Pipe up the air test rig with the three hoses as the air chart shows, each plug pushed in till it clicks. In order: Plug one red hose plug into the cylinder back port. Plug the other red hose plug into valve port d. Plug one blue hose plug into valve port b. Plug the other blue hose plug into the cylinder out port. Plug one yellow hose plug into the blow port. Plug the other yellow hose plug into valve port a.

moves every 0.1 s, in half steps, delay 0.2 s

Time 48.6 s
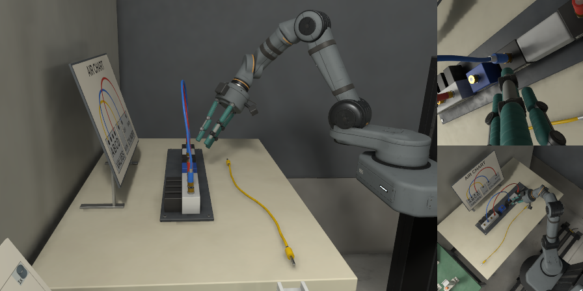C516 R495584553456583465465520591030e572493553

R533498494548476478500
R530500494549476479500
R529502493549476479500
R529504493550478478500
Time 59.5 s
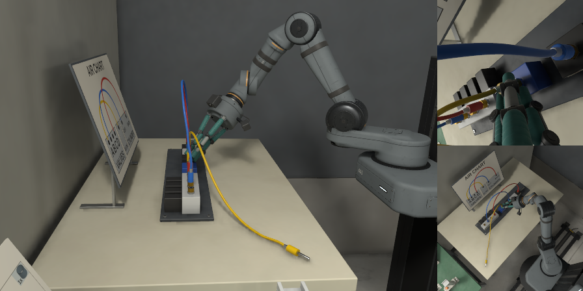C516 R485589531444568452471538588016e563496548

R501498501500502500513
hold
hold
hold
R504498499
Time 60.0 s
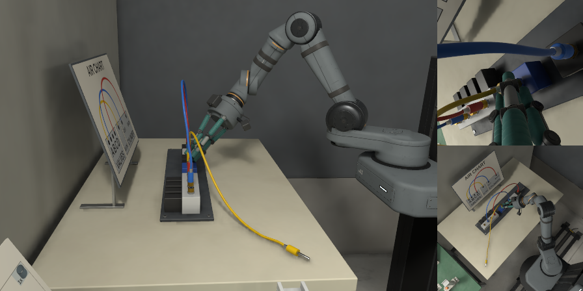C516 R485588531444568453472538588025e563495548

R530482503
R559466502497504494500
R580456483491516484500
R588456454484526471500
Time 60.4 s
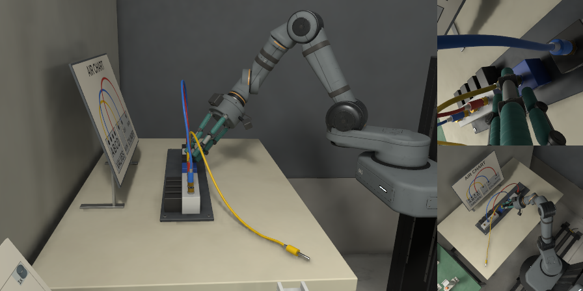C516 R489586532444568453473538588030e570492547

R582462427482530463500
R571470412480532458500
R562480402480530455500
R554486393481528453500
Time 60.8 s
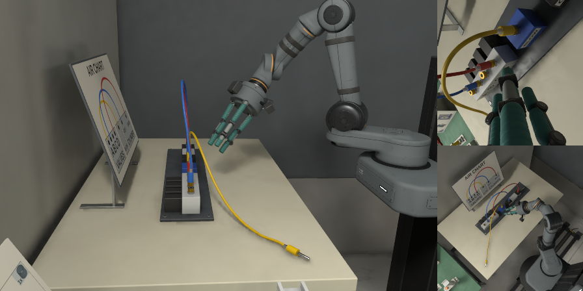C516 R507576520450574456501551586030e589485531

R545492387481528447500
R540498387485528443500
R532504391488526443500
R527510393489524442500
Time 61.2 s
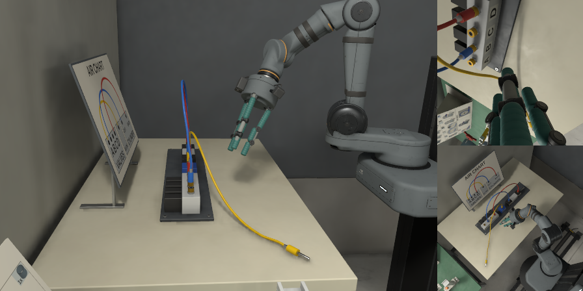C516 R519573497469583454540555573030e592485518

R521516399492524442500
R518520404495524442500
R517524410496522443500
R517530416498524445500
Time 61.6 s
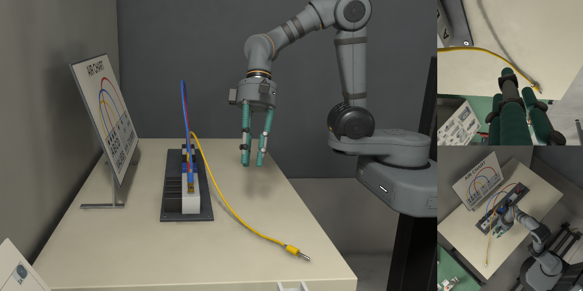C516 R523575476495588453570537561030e581486511

R517536421501524445500
R520538424501524445500
R522542433502524449500
R522544444503524453500
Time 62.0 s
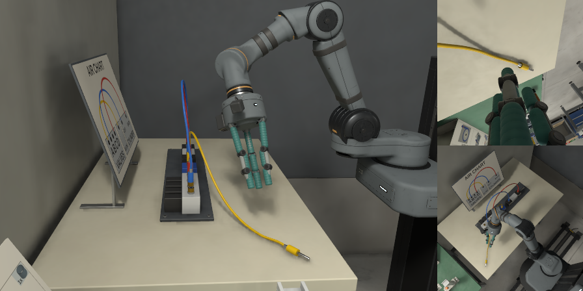C516 R528583455528582451589496545030e556496499

R521542456501518466500
R520538468501510480500
R513522482502506493500
hold
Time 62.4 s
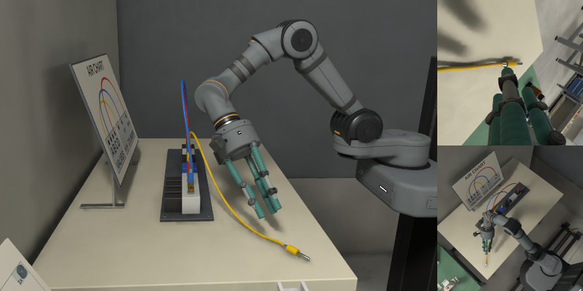C516 R533593444546571447589466531030e545505493

hold
R499500501499500501500
hold
hold
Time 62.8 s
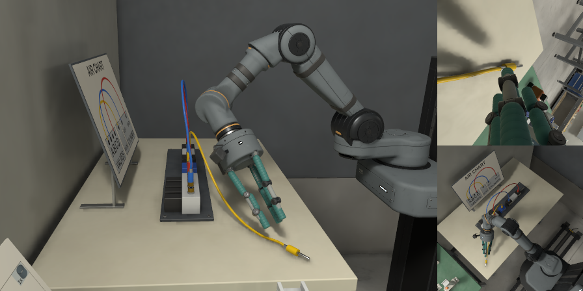C516 R534595442546571447589464529030e545505492

R515512486
R528526471
R534532466500498500500
R531534469
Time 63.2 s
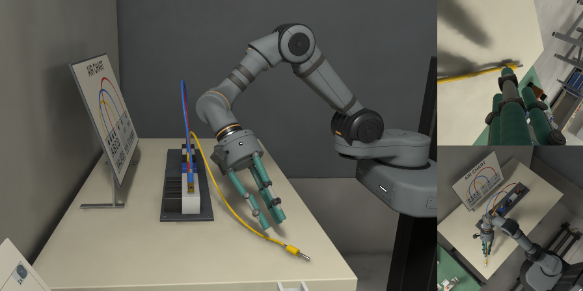C516 R535596441546571446589465529030e545505491

R524528475
R516522482
R509514489
R506508495
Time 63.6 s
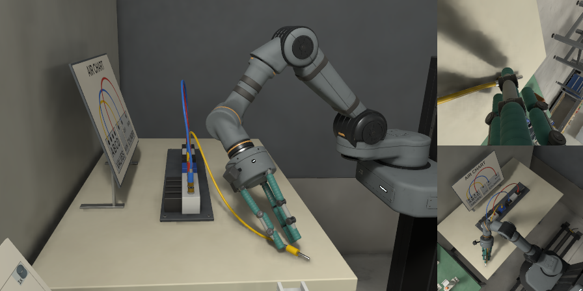C516 R542603434547570446588465530030e545507485

hold
hold
R503506494500500500490
R503506494500500500490
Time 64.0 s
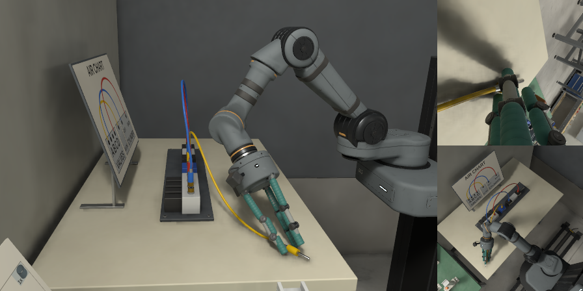C516 R543604433546571446589465530029e545507484

R503506494499500499490
R503502494499500499477
hold
R500500500
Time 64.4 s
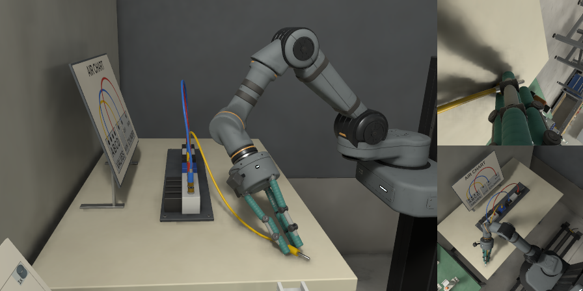C516 R543605433547570446588464530019e545507484

hold
hold
hold
hold
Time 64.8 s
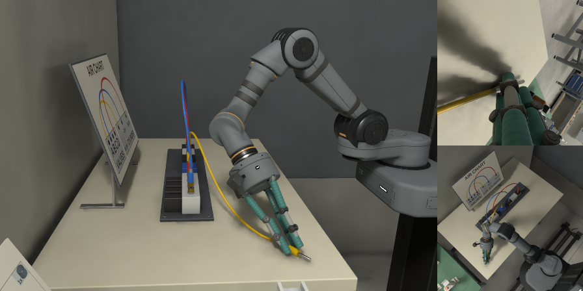C516 R543605432547570446588464530017e545508484

hold
hold
R497474503505498509500
R491448508512496516500
R481432518519494523500
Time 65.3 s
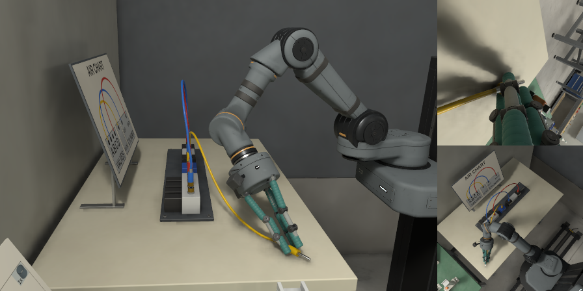C516 R543605432547570446588464530016e545507484

R466430528523494528500
R456436538527492529500
R450446543529492531500
R449456545527492532500
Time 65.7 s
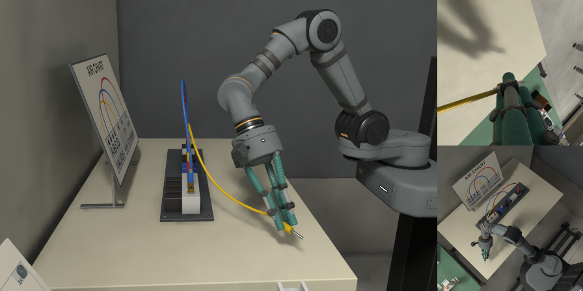C516 R537589438532586460593478529016e562494485

R449462545527492532500
R447466546528494534500
R445470546528494534500
R447476546528492534500
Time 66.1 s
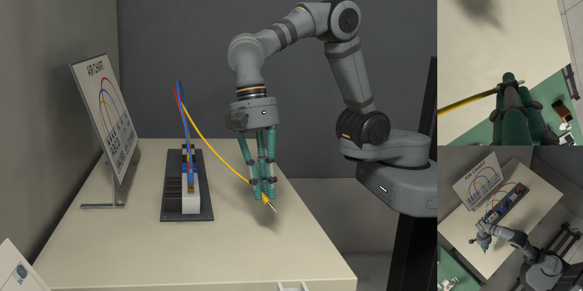C516 R526580448511597481595495532016e571491485

R447480546528492534500
R446482545528494534500
R446486545531494534500
R446490545530494535500
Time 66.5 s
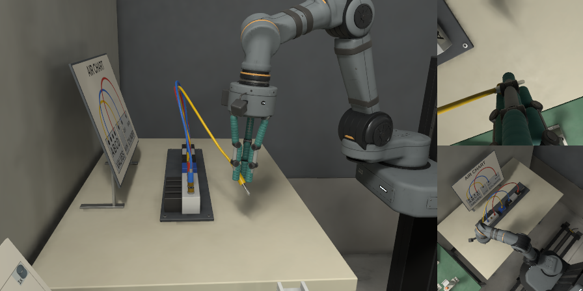C516 R516575456490599498592510537016e575489484

R446492545528492534500
R445494543528492534500
R445498540528494534500
R448508535527494532500
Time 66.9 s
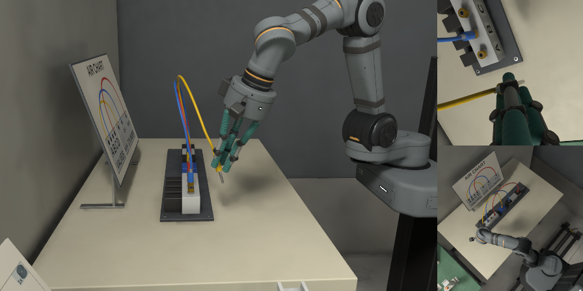C516 R504572466465592518586524545016e580488481

R454516527524494529500
R465528516518496522500
R479534506512496513500
R490524504
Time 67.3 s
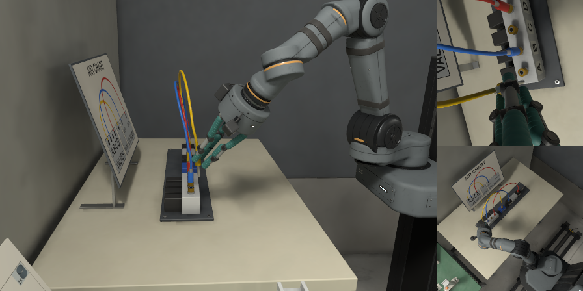C516 R492574474442574533576535555016e578490475

hold
R501502501500500500500
hold
hold
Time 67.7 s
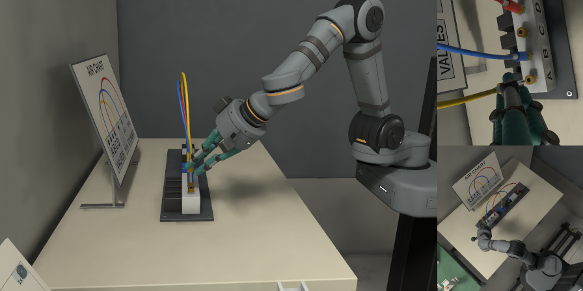C516 R490578475439570535574535558016e576491474

R500510497
R501516499500498500500
R501514499501498501500
R500510500
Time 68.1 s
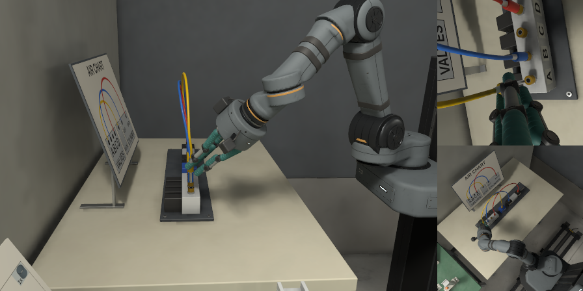C516 R490579475439570535574535557016e576491473

R500512500
R500514500
R500516500
R500518500
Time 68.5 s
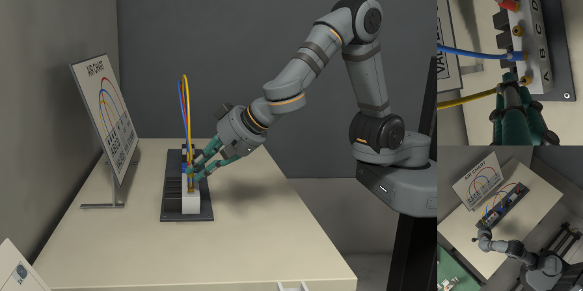C516 R490582475438570535573535558016e574492472

R500518500
R500524500
R499528499500500497500
R500526500
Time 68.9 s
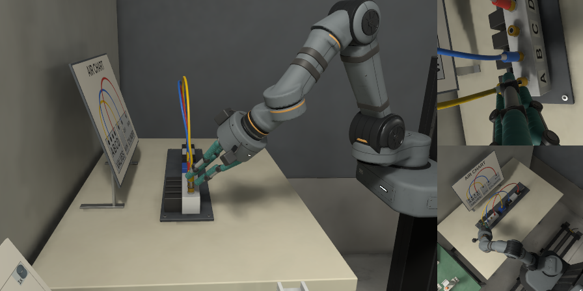C516 R490585475437569535573536558016e572493471

R500532500
R500538500
hold
hold
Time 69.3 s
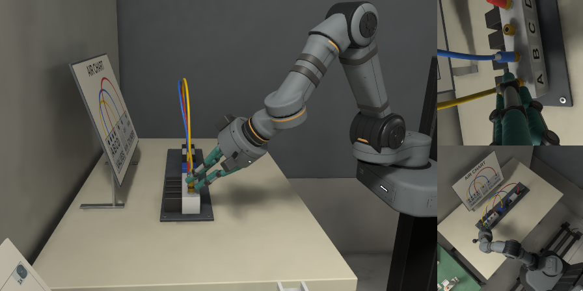C516 R490589475437569536573536559017e570495470

R500508500
R500498500
R500496500
hold
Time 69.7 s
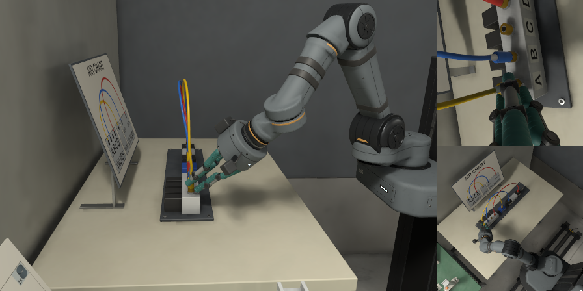C516 R490589475437569536573536558017e571494470

hold
R499498499500500500513
hold
hold
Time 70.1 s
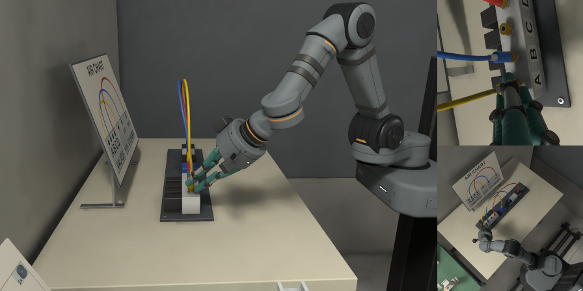C516 R490589475438570535573535558016e571494470

hold
R501500501
hold
R504498499
